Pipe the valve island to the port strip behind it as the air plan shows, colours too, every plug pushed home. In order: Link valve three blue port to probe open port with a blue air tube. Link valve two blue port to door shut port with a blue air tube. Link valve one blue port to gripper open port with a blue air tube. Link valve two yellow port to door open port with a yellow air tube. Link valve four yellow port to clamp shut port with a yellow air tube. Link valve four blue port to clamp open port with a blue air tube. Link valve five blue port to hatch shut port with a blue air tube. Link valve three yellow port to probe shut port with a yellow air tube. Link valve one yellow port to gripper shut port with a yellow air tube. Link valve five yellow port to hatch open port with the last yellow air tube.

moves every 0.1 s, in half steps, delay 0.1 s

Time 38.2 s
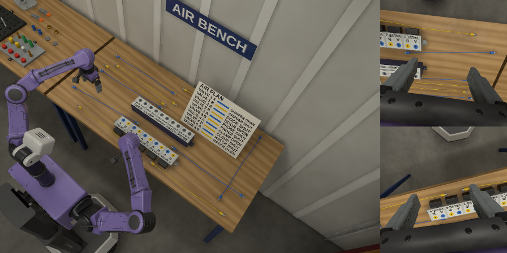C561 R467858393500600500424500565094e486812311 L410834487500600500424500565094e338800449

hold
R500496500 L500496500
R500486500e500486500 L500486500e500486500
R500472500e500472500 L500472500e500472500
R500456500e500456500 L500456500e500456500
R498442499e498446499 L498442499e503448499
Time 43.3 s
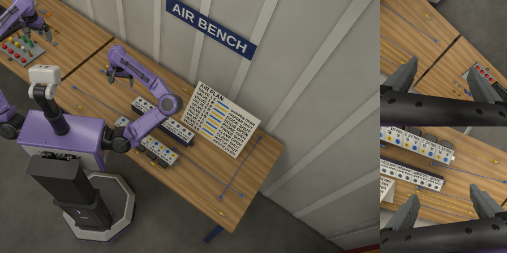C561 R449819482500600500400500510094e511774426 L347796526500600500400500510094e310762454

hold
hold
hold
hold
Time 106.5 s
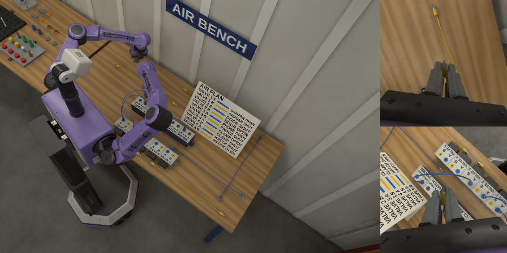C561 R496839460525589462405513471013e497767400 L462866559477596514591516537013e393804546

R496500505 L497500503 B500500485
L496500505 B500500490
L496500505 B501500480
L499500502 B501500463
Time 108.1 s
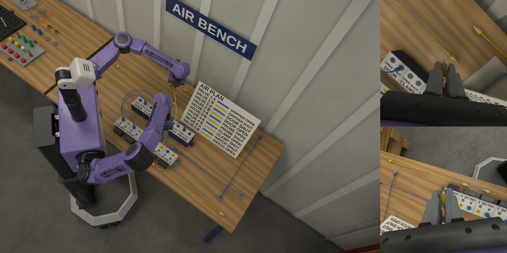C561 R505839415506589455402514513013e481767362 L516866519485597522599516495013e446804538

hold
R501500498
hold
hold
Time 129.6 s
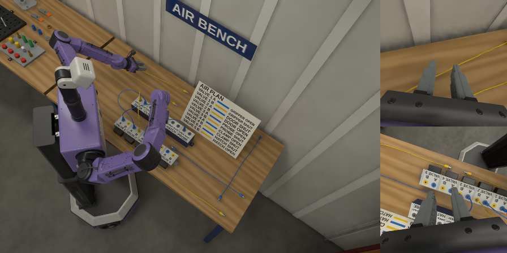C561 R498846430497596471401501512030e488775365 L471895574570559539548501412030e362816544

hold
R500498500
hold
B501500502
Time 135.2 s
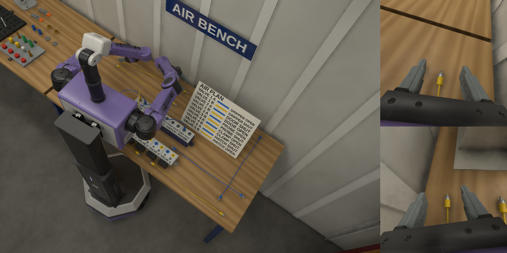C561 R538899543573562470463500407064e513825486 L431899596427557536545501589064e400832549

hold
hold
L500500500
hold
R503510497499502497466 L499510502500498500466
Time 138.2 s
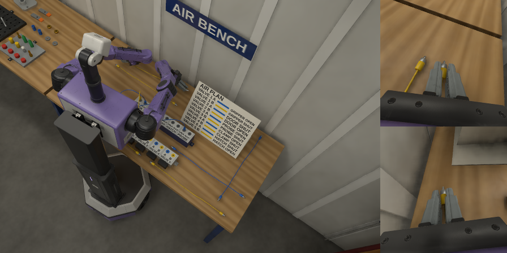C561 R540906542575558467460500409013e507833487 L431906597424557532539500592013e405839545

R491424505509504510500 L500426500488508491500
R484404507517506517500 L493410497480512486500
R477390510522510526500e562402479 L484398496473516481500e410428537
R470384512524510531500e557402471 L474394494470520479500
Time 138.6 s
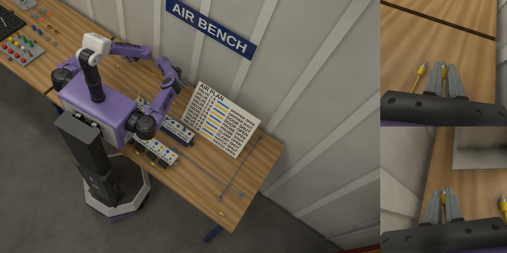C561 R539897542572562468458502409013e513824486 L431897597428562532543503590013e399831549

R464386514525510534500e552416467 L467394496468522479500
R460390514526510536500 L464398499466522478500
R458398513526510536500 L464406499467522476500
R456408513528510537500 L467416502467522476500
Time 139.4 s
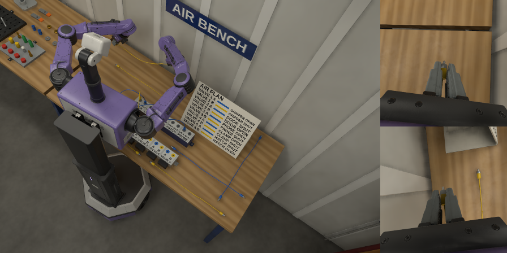C561 R526865546539591486446511416013e528800474 L422867596455587519566519572013e369814554

R455480495529514535500 L494470509467522476500
R457490494528514533500 L499480508468520477500
R468496494521510523500 L500488504477514482500
R482498497509506514500
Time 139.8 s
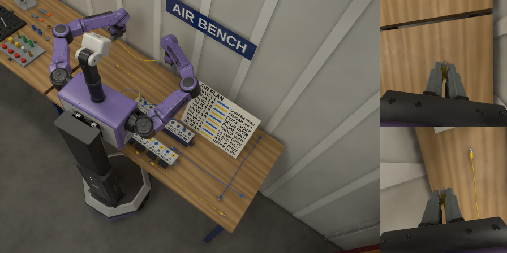C561 R519861546520598500438513423013e535798467 L421861598469595506577521560013e364813553

hold
hold
R500500500500500500500
hold
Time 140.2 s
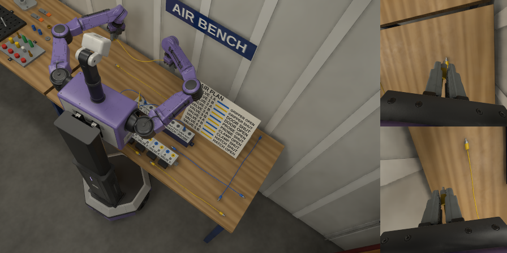C561 R517860545514599503435512425013e537799465 L421861598473596502580521556013e364813553

hold
B499500498
R500500500 B497500492
B492500482
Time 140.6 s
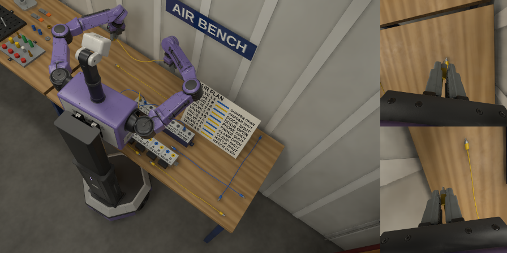C561 R517860545514599503435512425013e537799463 L421861598473596502580521556013e365813553

B487500470
R502498494 B482501459
L502496494 B479501450
R502498494 B475501442
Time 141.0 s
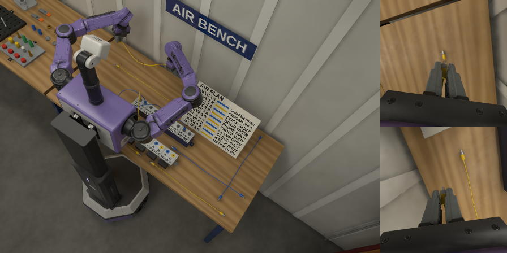C561 R522861534515599502429512430013e537799451 L431861594474596504584521549013e371813553

L503498499 B471502435
R499500497 B468502427
R500498496 B467502423
L500498496 B465503420
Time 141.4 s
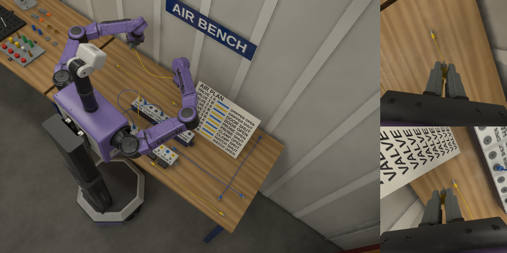C561 R532861503515599499417512445013e531799420 L454861579475596509592521533013e387813551

R501498498500502500500 L501500498500502500500 B464503416
B464503417
B465503419
B466503422
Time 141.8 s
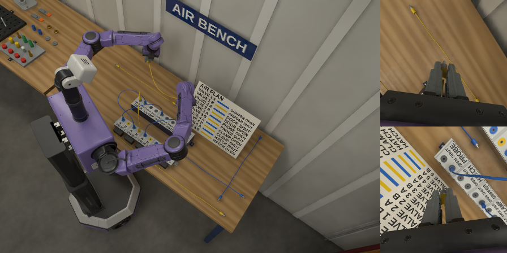C561 R537860463514599496407512467013e516799382 L479861555477596515597521509013e407813544

B468502426
B470502432
B473502438
L499500502 B477502446
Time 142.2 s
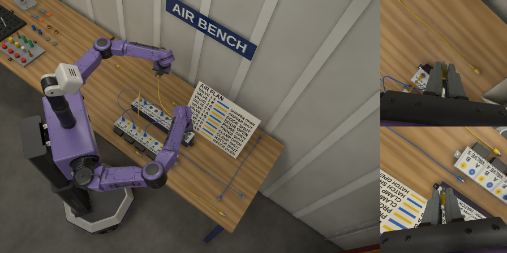C561 R532860426513599493401512488013e494799352 L495861529481596519597521488013e423813533

R499500502 L499500502 B481501456
R500502504 B485501466
L500502506 B490501477
L498502506500498500500 B495501487
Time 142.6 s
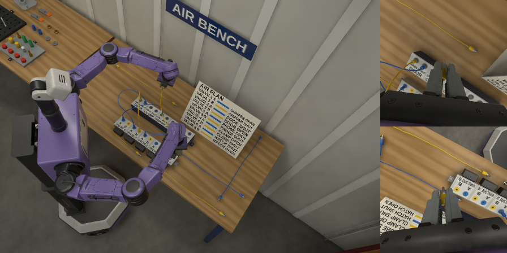C561 R524860403512599491401512502013e476799335 L502860510484596522594521474013e432813524

R502500505500498500500
hold
hold
hold
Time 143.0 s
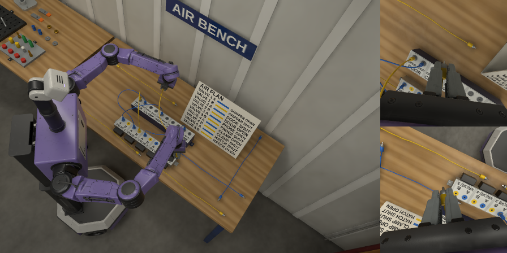C561 R523860402512599491401512502013e475799335 L502861509484596522594521474013e432813524

hold
hold
hold
hold
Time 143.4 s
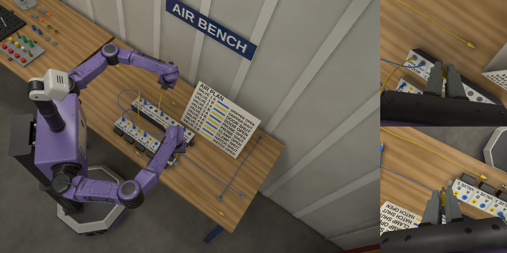C561 R523860402512599491401512502013e475799334 L503861509484596522594521474013e432813524

R493508508511506500500 L498506499487508506500
R485516516522512498500 L495510496477514510500
R474526522531516497500 L491518494466520515500
R467532528536518497500 L490522494463522518500
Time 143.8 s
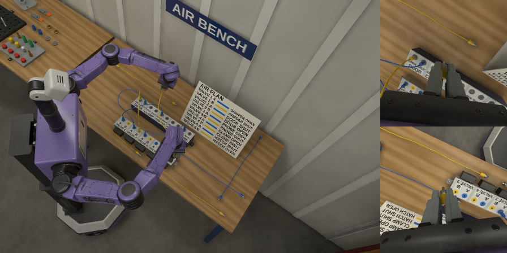C561 R522862403512599498401512507013e474800331 L502862509482597515592522468013e432814524

R459538533538520498500 L489532496463522518500
R451544536539522498500e491540447 L489538496461522517500
R445548541541522499500e490544449 L490544492462520515500
R440550543542522497500 L492544488461520512500
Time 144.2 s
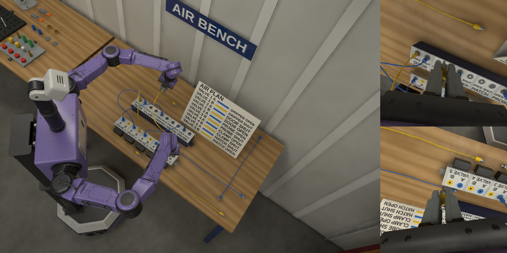C561 R517867408514598514403512519013e473803325 L501866508474597500586523454013e433816524

R440552547540520497500 L498542482460518510500
R440552549539520498500 L503538477458518509500
R444554553537518500500 L506536470457516506500
R454558557533516498500e503548499 L503536465457516506500
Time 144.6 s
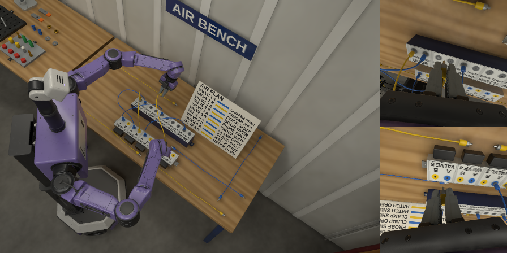C561 R507876415519592534406507533013e472810318 L500873505466592481578516440013e435820522

R469568561529514498500e509554514 L492546456461516506500
R485574565522510498500e513558531 L478554452465514506500e505530493
R500572560516508498500e516554541 L469558453474510505500e492546503
R508562550 L468554461483506504500
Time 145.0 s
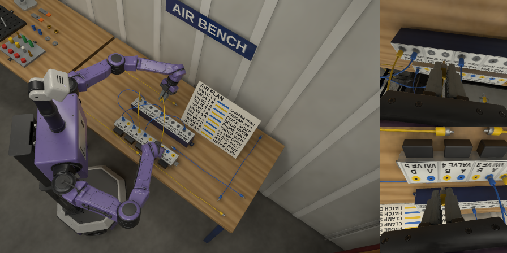C561 R501888426523585548409501542013e474820321 L499882498460584463571503430013e437826519

R513550537 L471546469
R512538529 L477534478
R509524516 L484520485
R503512508502500501500 L492510493
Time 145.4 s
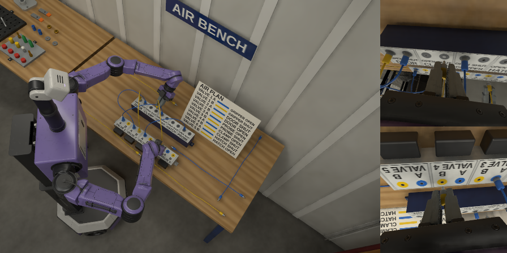C561 R503896432524583550410500544013e475824326 L495889493458581459570500428013e435831520

hold
hold
hold
hold
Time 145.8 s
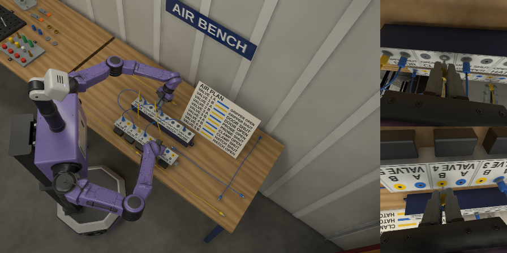C561 R503897433524583551410500543013e475825327 L494890492458581459570500429013e434832520

R501506498 L500504500
R501510498 L498508499
R501516498 L498512499
R501516498 L499514497
R501518498 L500518500
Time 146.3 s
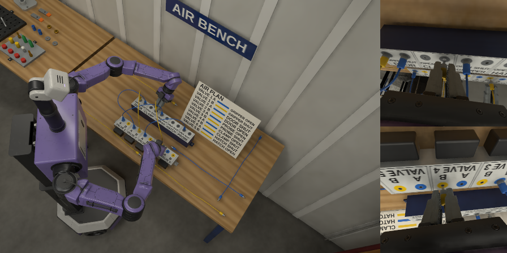C561 R503898433524583550410500543013e475826327 L494891492458581459570500429013e434832520

R500520500 L500522500
R501524498 L500524500
R501528498 L500526500
R500528500 L500526500
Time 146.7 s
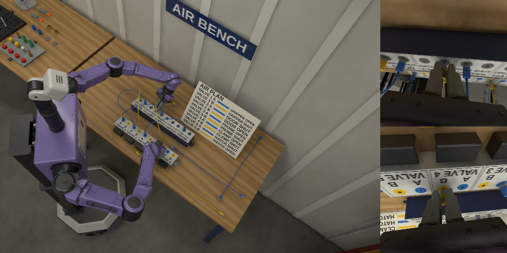C561 R503900433525582551410500543013e475827328 L494893492458581459570500429013e435833519

hold
R500510500 L500508500
R501500498e501498503 L500498500
R501496498e500500500
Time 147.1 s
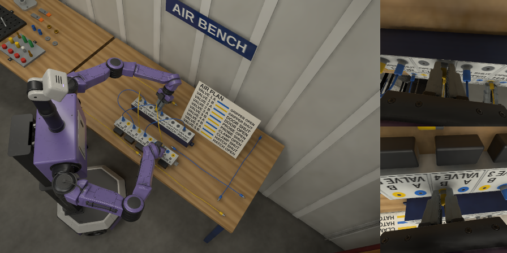C561 R503902433525582552410500544013e475828328 L494894492458581459570500429013e435834519

L500496500
L500496500500500500500
hold
hold
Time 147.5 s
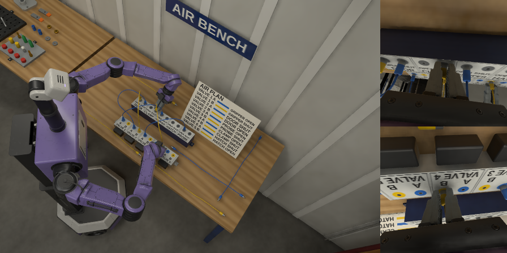C561 R503902433524583551410499543013e475828328 L494894492458581459570500428013e434834520

R501498498498500499513 L500496500500500500513
hold
hold
hold
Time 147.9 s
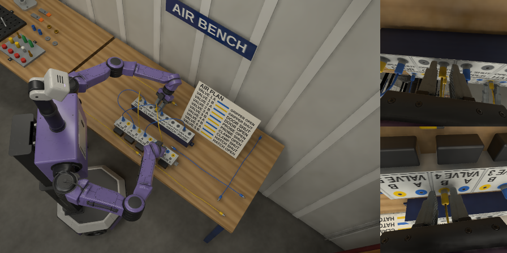C561 R503901433524583550410500543026e475827328 L494893492458581459570500428026e434833520

R498496499 L502498501
R494478493 L508480507
R490456483 L516456513
R484432470497502503500 L527426519503500497500
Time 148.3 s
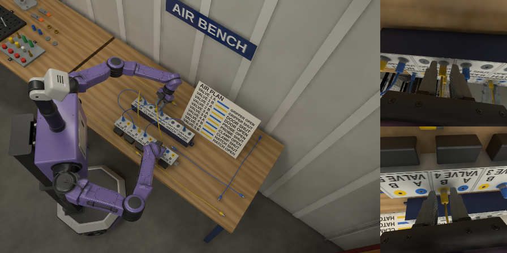C561 R503899432524583550410500543026e475826326 L495891493458581459570500428026e435832519

R477420461491504505500 L535404520507500494500
R469422458484508509500 L545388518513498488500
R461436458477514515504e497442492 L551380507520498482504
R457458461469518518500e501446507 L555382496527496476500
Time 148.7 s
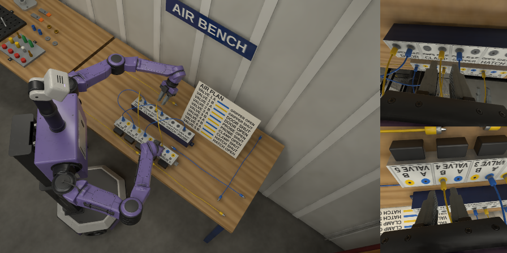C561 R499887426523586545411500546026e474818322 L500877496462584462570500429026e437825519

R454476464466522521500e506452524 L556386488533496472500
R452490468463522522500e510456540 L559396481536496469500
R453498473463522522500 L559406476537496467500
R454502475463522522500 L560416472536496469500
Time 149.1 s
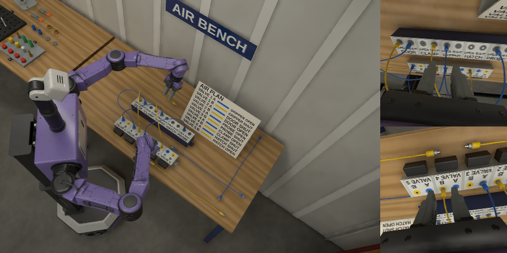C561 R492883421517595526417499556030e474810325 L510858494476595478572502431030e440815517

R455504478463522522500 L562426473536496469500
R455502482463520522500 L568436471536494469500
R457500485463518524500 L572446471538494470500
R458498486463514524500 L576458470538492470500
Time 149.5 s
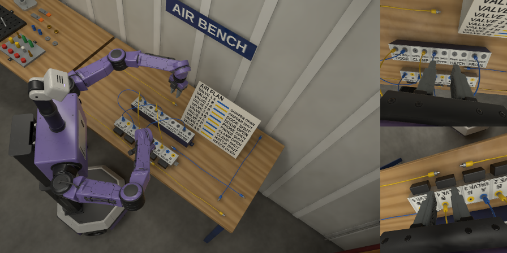C561 R484884417507600505425502566030e476804333 L520846490494600498574503433030e443807511

R459494488463512524500e502480565 L580470472538492470500
R461492489462510526500e500484565 L583486475538490470500
R463488490464508526500e499490566 L584502479538488470500
R468488489463504528500e498492566 L579520484539486472500
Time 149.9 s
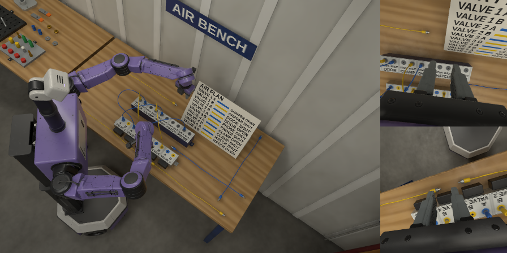C561 R478883415493598484429506570030e476800344 L533841485509598519578505438030e449803501

R471486491464502526500e496494565 L574534493538486474500
R478488491468498526500 L560546500536486475500
R484490491471496523500 L546548508530486478500
R492496493481496516500 L526538510521490485500
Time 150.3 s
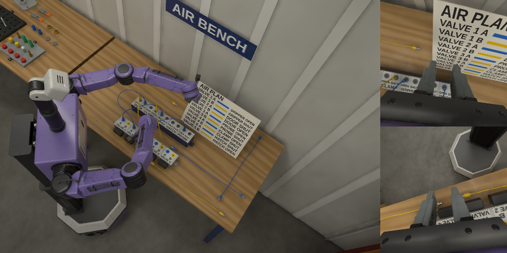C561 R473881413478591465428509569030e476799355 L545846484520589540584505446030e454806488

R495498496490498509500 L512522507
hold
hold
hold
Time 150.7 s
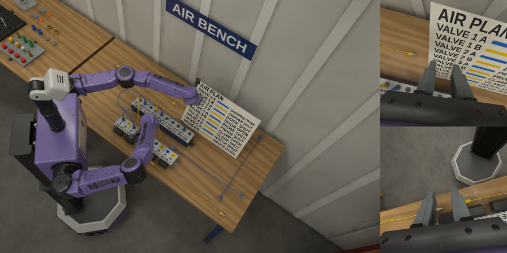C561 R473880413474587459427510568030e475799359 L547850485523585547586505449030e455809486

hold
B500500497
B500500490
B501500478
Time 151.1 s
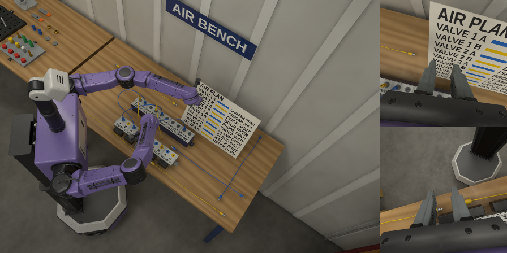C561 R473880412473587459428510568030e475799358 L548850484524585547585505448030e456809485

L501500496 B502500465
L502500494 B503500453
R501500496 L503500493 B503500443
R500500496 B504500434
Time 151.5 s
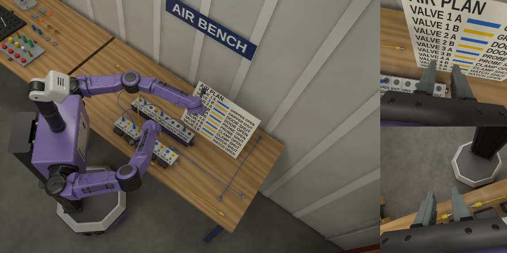C561 R474880403469587462435510575030e471799351 L556850467528585544580505440030e463809478

L500498496 B504500427
L499498497 B505500422
L500498496500502500500 B505500418
B506500416
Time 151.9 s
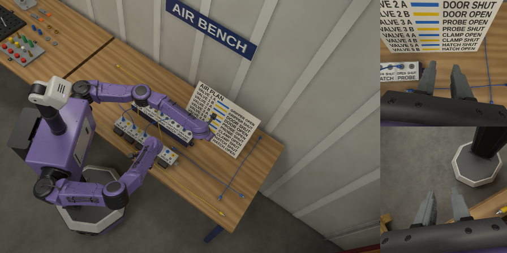C561 R472880380461587470454510588030e456799329 L567850423538585536563505423030e480809454

R501500498 B505500415
B505500418
B505500421
B506500428
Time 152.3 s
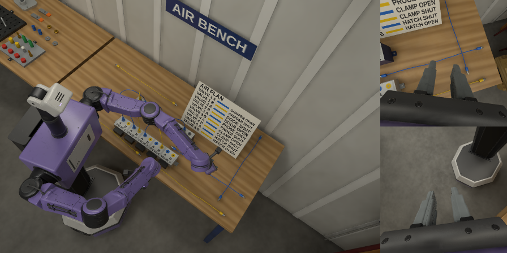C561 R466880361456587479473509596030e442799316 L568850383544585528546505411030e488809435

L499500502 B505500434
R501500503 L501502503 B504500443
L500500504 B504500453
B503501466
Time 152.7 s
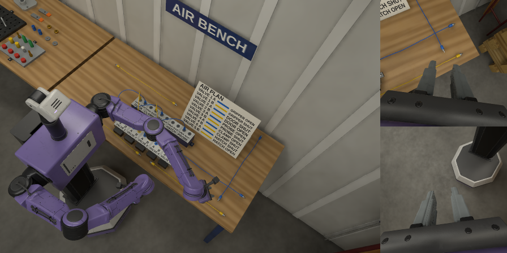C561 R458880346453587487491509599030e426799305 L562850350548585519529505404030e493809414

B502501478
L502500505 B501501491
R502498505 L501500507500498500500 B505501502
B512501511
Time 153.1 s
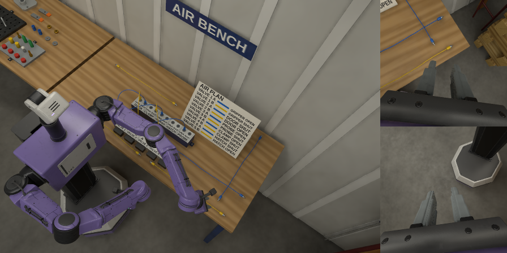C561 R455880342453587490496509599030e419799302 L560850340550585517524505403030e495809406

B521501517
B529501520
R506504496 L508506497 B537501524
L505504498 B545501530
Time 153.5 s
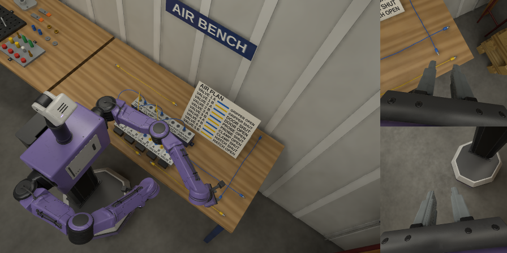C561 R468880343454587486489510599030e432799301 L572850349548585521532505405030e501809409

B551501537
B557502543
R503500503 L503502503 B562502549
B567502553
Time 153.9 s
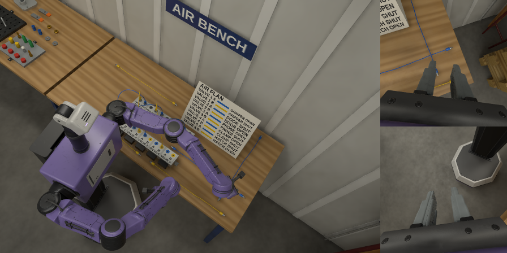C561 R494880343456588480476510597030e462799297 L596850362545585527544505410030e517809413

L503502503 B569502556
R502500501 B571503560
B571503562
B570503562
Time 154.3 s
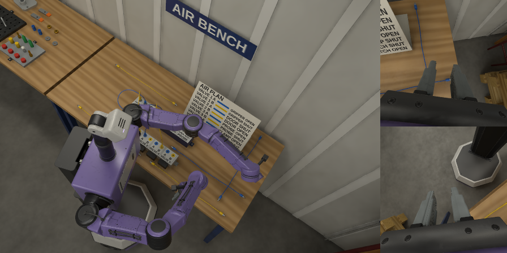C561 R528880348460587473460509591030e503799298 L626850385540585534558505419030e539809421

B568503560
B566503559
B562503555
B557502551
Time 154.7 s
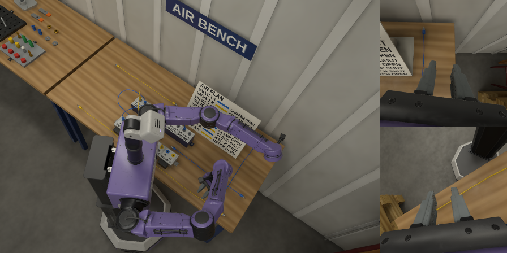C561 R560880360465587467445509583030e545799306 L650850413533585540571505430030e558809434

B551502545
L496496499 B544501540
B536501534
B528501526
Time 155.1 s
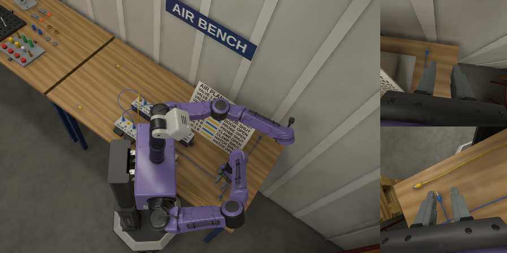C561 R582880372469587462435509575030e575799317 L664851436528585544580505440030e571809445

B520500518
R495498496 L496496494 B511500509
hold
hold
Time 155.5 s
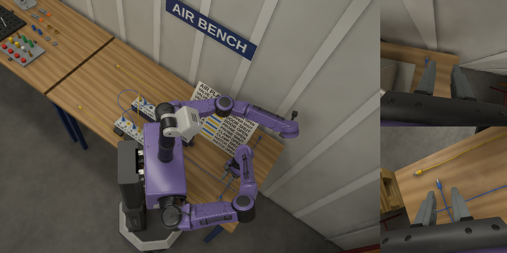C561 R589880376471587461432509573030e587799322 L669851443526585545582505443030e576809450

R496498499
hold
hold
hold
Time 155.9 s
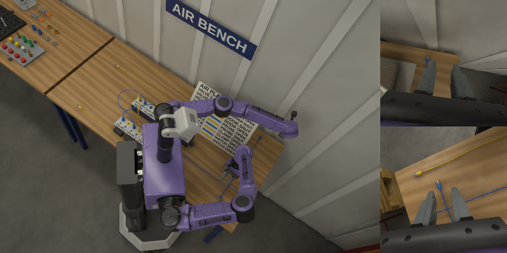C561 R588880376471587461432510572030e587799322 L668850443526585545582505443030e576809450

L500500500
hold
hold
hold
